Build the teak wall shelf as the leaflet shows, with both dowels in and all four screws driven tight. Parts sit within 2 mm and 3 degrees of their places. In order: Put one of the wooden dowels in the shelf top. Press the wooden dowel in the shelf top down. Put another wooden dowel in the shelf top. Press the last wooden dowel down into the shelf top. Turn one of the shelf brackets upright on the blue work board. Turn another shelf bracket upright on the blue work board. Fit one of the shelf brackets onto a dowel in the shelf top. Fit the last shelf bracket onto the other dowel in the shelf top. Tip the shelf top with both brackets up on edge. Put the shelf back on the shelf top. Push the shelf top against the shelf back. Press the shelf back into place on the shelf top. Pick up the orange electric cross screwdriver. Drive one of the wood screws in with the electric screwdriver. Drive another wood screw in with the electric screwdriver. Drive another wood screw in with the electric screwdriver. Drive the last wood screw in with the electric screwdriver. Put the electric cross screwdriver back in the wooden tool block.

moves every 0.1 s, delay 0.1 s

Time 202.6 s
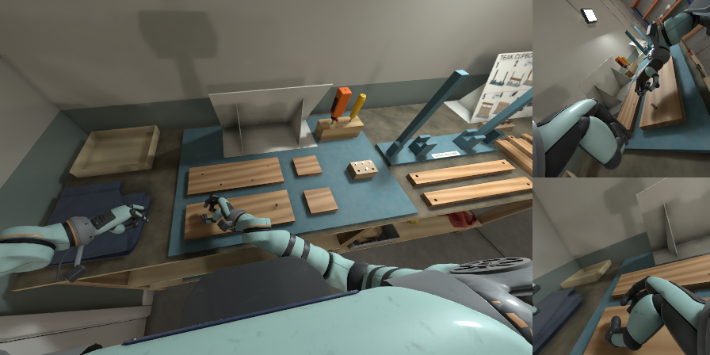C556 R456632306410542490492505600011t514522591i515556592m506536562e565625258 L420622294521594525439533428000t518463568i515461604m505463562e369538223 E490552

R516495512502493483500 L503499500
R516495511502493483500e509486536 L513502504
R515495510502493484500e506485534 L523505507
R513495509502494485500e503487528 L525505506
R511495508502495487500 L522503504e501550483
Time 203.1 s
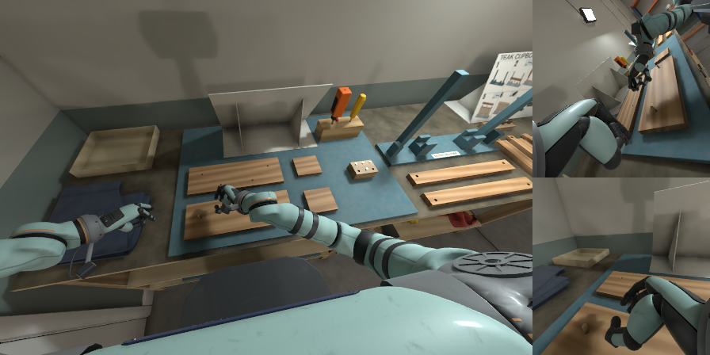C556 R465631312429568482481506598011t514522591i515556592m506536562e570618276 L425624296521594525439533428000t518463568i515461604m505463562e368544223 E490552

R511496507502495488500 L519502505e503545487
R513496509502494486500 L522504507e506546494
R515496511502493484500 L526505509e510548500
R515495512502493483500 L527505510e513546505
R514495511502494483500 L528505509
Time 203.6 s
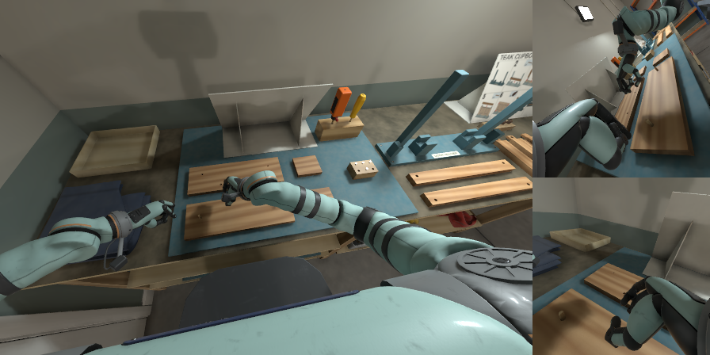C556 R473630318455587478471509595011t514522591i515556592m506536562e570609291 L438628301521594525439533428000t518463568i515461604m505463562e372575219 E490552

R514495510502494483500 L528506508
R515495510502493484500 L525505507
R515496510502492484500 L515502503
R516496511503492484500 L506499500
R518496513505490486500
